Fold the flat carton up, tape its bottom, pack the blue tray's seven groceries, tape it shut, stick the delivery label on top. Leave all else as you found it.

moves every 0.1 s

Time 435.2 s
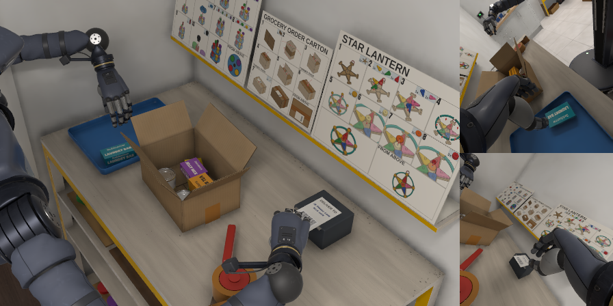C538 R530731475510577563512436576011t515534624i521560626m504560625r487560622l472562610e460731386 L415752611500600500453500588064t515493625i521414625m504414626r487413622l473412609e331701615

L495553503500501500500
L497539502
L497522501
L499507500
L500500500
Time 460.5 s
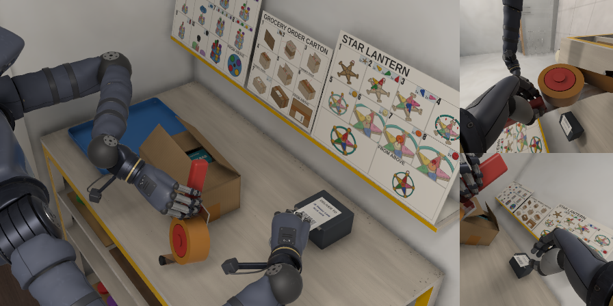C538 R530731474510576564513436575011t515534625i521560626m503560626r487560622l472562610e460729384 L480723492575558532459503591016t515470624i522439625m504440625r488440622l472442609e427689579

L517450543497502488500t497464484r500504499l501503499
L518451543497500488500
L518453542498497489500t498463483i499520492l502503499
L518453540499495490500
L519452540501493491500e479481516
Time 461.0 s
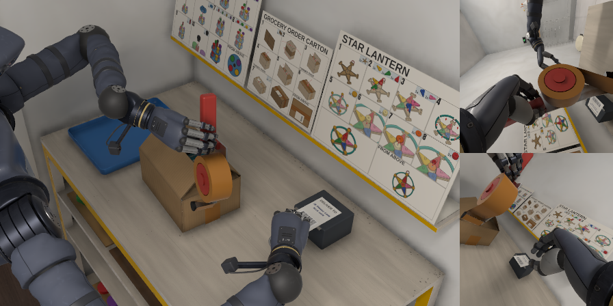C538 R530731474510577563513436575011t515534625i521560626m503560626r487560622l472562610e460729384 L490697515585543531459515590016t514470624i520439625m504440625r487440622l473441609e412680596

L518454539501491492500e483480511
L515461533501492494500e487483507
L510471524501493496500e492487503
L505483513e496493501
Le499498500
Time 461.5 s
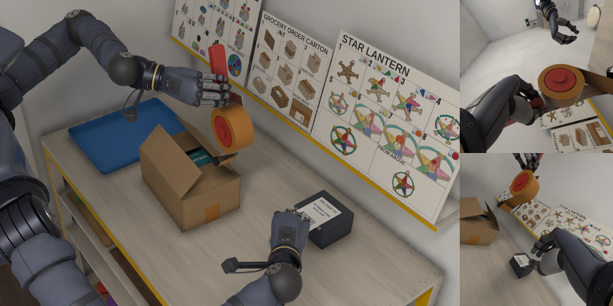C538 R530731475510577563513436575011t515534625i521560626m503560626r487560622l472562610e460729384 L497679530584535543450517585016t514470624i519439625m504440625r487440622l472441609e406672600

L500499500500500499500
Lt499464484r501505498
hold
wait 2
L499499499
L499499499
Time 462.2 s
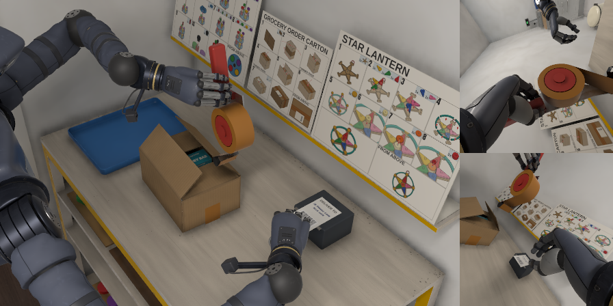C538 R530731474510577563513436575011t515534625i521560626m503560626r487560622l472562610e460729384 L497679530584534543450517585016t514470624i519440625m504440625r487440622l472441609e406672600

L499499499499500499500
hold
hold
hold
Rt504502500i500504501
Rt527514496i501525502m500515504r500506502l500501500
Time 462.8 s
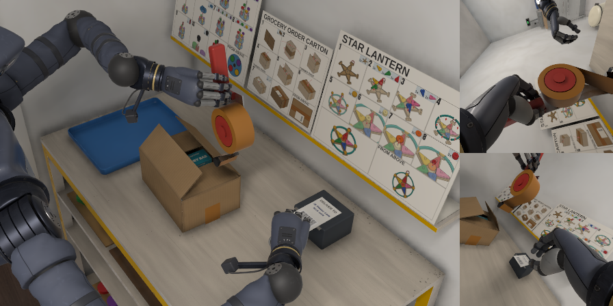C538 R530731474510577563513436575011t516534625i521561626m503560626r487560622l472562610e460729384 L497679530584534543450518585016t514470624i519440625m504440625r487440622l472441609e406673600

Rt545530484i504557492m500548504r499521504l497508501
Rt545546468i505567480m500576489r496559495l492527497
Rt522553458i504554474m501570479r496572480l486549484
Rt499544463i502529480m501546475r497559474l491547479
Rt492525478m501517487l495533480
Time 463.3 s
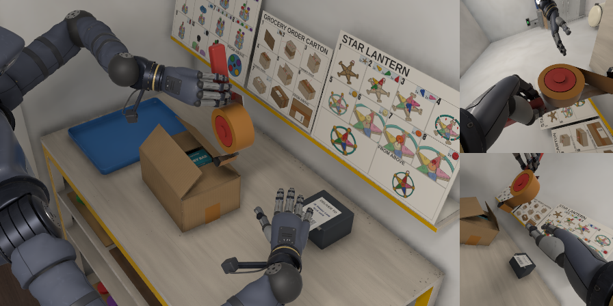C538 R530731474510577563513436575032t567593582i526636604m504643612r483633609l460608599e460729384 L497679530584534543450518585016t514470624i519440625m504440625r487440622l472441609e406673600

Rt492510492i500507492m500509491r499510490l500514489
Rt494504498m500505494r500504495l500506494
R492501503499499500500
R479504508498499501500r500502498l501500499e493494490
R464506514497499503500t501500500m500501499e489490484
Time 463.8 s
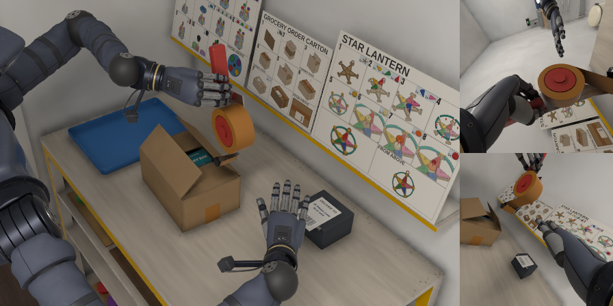C538 R526732476509578562513437577029t557604574i526643596m504653602r483645598l460622586e459728383 L498679530584534543450518585016t514470624i519440625m504440625r487440622l472441609e406673600

R450508520496498505500t501500500e487487481
R442510523495497505500t499500500l499502497 Lt500464484i501519492r500504499l501503499
R440511524495497505500l499503496
R441512524495498504500
R441512524495498503500 Li499517493l501504499
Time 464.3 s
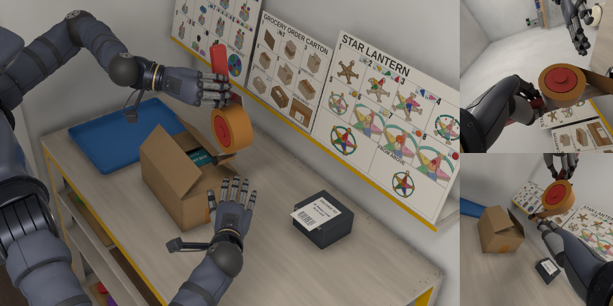C538 R496738488500583555515445582029t556604574i526643596m504653602r483645597l461620589e454719374 L497679530584534543450518585016t514471624i522440625m504440625r487440622l473441609e406673600

R443511528496497503500
R447510534497497502500
R454509543497497501500 L499499500i498516494m500508497
R463508551497498501500
R470508557497498500500
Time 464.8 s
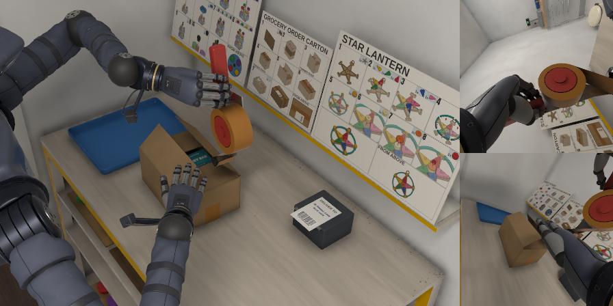C538 R469743508495587549512452587029t556604574i526643596m504653602r483645597l461621588e460732387 L497679530584534543450517585016t514470624i522440625m504439625r487440622l472441609e406673600

R473508559 Lt500465484i499517493
R478508560499499498500
R485508560500499497500 Lt500466485
R494510561501500497500 Li498516494
R503512562502500496500
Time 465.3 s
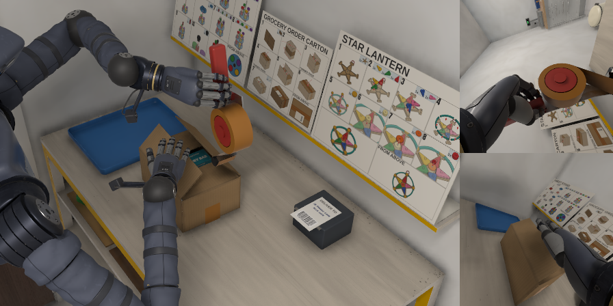C538 R460748541496588547509453588029t556604574i526643596m504653602r483645597l461621588e464752425 L497679530584534543450518585016t514471624i522440625m504439625r487440622l472441609e406673600

R509513563502500496500
R511514562503501496500
R510512555504501496500
R508510544503501496500
R506507528502501497500
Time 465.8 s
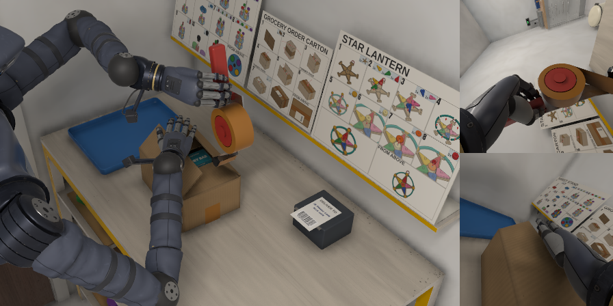C538 R464754572502586550506450586029t556604574i526643596m504653602r483645597l461621588e463753452 L497679530584534543450518585016t514471624i521439625m504439625r487440622l472441609e406673600

R504504511
hold
Ll502505498
hold
Rl500499501
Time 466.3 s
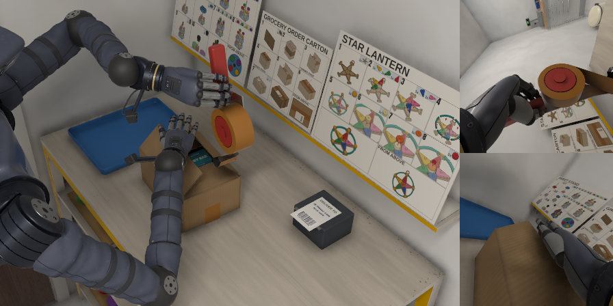C538 R465755575504586551506448586029t556604574i526643596m504653602r483645597l461621588e462753454 L497679530584534543450518585016t515471624i521439625m504440625r487440622l473442609e406673600

Rl500502497
R501506499500501500500 Lt500466486i499517493l501503499
R501512498
R495516494498501500500
R489517491496500500500
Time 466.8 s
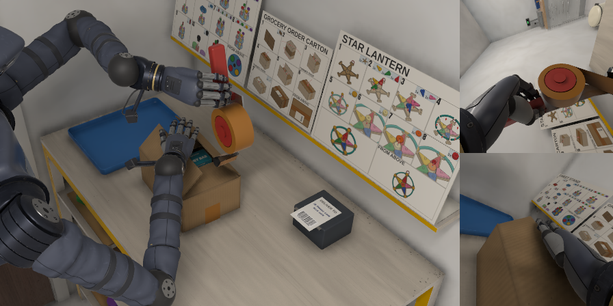C538 R465760574504586550507449586029t556604574i526643596m504653602r483645597l461621588e460755453 L497679530584534543450518585016t514471624i521440625m504440625r487440622l473441609e406673600

R487518489492500501500l499502497
R488519489489500501500l499502497
R491522491489500501500i501499502l499502496
R493525493489500501500i503496506m500498503l499502496
R496521496491499500500m500498503l499503495
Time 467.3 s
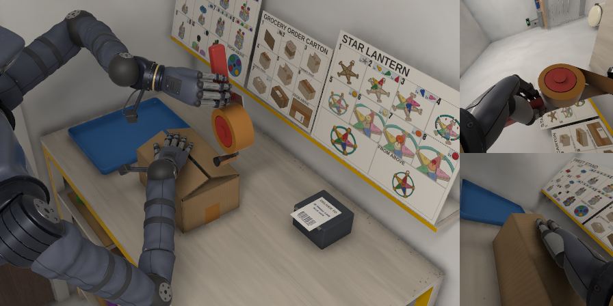C538 R460769569503593537509463592033t556604574i522648590m505656598r483646597l461621587e458756452 L497679530584534543450518585016t514471624i521440625m504440625r487440622l473441609e406673600

R498517498493499500500i504494508m500497504l499502495
Ri506495507m499496505l499502495
Ri507494508l500501498
R498506498i507493509m498495506r499498502l500500501
Ri508492510l501498503
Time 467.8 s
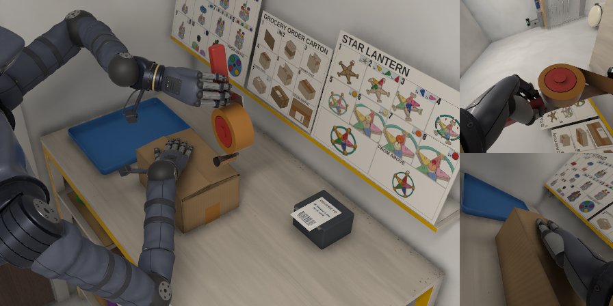C538 R460772569503594534509466594033t556604574i521648591m506656599r483647596l460624583e458756453 L497679530584534543450518585016t514471624i521440625m504440625r487440622l473441609e406673600

Ri509491511m498494507r498498502l500499502
Ri509490511r498497503
Ri510490510m497494507r498497503 Lt501465485
Ri510491509
Ri511492508r499498503
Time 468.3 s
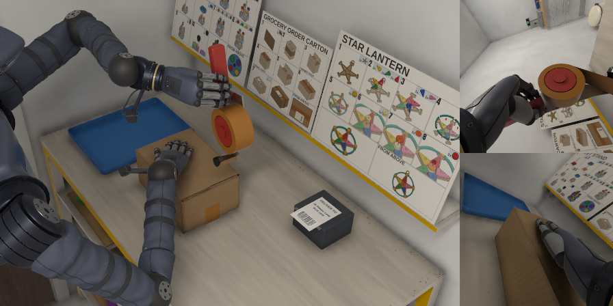C538 R460772569503594534509466594030t556604574i523643597m506654601r482645597l460623585e458756453 L497679530584534543450518585016t515471624i521440625m504440625r487440622l473441609e406673600

Ri512493507m496495506r499497503
Rr499498503 Le502506500
Ri512492507m496495505 Le507520499
Ri512492506m496495505 Le510533499
Rm495495504r498499501 Le511538497
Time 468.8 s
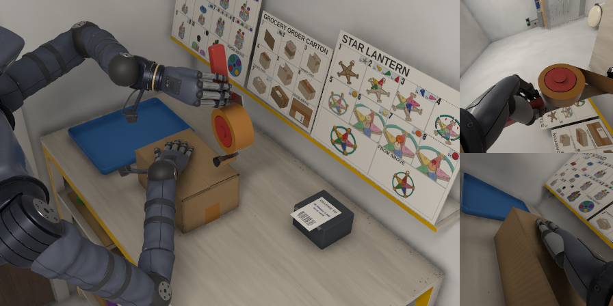C538 R460772569503594534509466594029t556604574i526642598m506654602r483645598l460623585e458756453 L497679530584534543450518585016t515471624i521440625m504440625r487440622l473441609e408680600

Ri511493506m495494505 Le512538493
Le513537490
Rm495493507 Le512537487
Le515547481
Ri510494506m496493507 Le510533485
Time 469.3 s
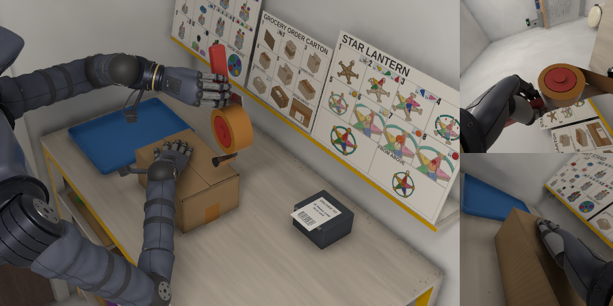C538 R460772568503594534509466594028t556604574i533642598m502653602r480645598l460623585e458756453 L497679530584534543450518585016t515471624i521440625m504440625r487440622l473441609e415701594

Ri507494505r501499501
Rm499493507
Ri504494505
Ri502495504m500493507r502498501
Ri501496504m500493508 L499500500500500500500
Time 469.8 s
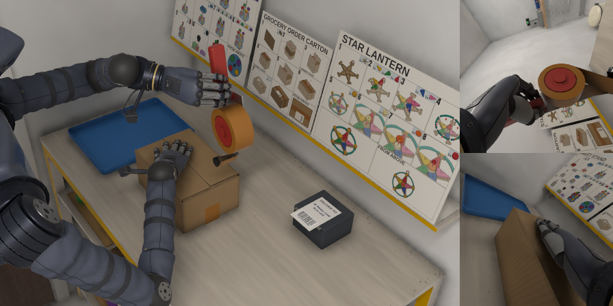C538 R460772569503594534509466594028t556604574i535642598m502653602r481644598l460623585e458756453 L497679530584534543450517585016t515471624i521440625m504440625r487440622l473441609e415704593

Ri500496504r502499501 L499511500501500501500
Ri499496504m501493508r502497502 L500525501502499502500
Ri498497504m501494507r501498502 L500540502504499503500
Ri498497504m502494506r501498503 L500550503505499504500
Ri497497504r501500501 L499555503505498505500
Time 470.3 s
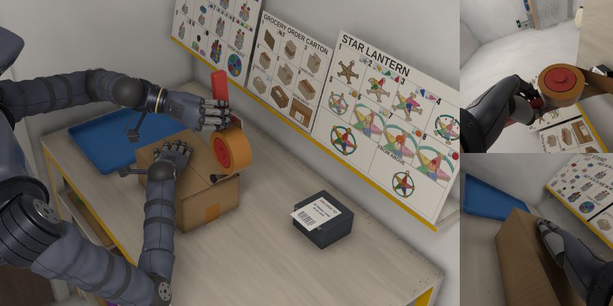C538 R460772568503594534508466594029t556604574i533642598m502653602r482644598l460623585e458756452 L497698531581536547447509585016t515471624i521440625m504440625r487440622l473441609e412711593

Ri497497504m503494507r501498502 L499555502505498505500
Ri496497503r501499501 L499553502504499503500
Ri496498503m504494507r501499502 L498548503503500502500
R499506500i495497503r501498503 L495538507505502504500
Ri494497503m505494507r501499502 L491527513510504506500
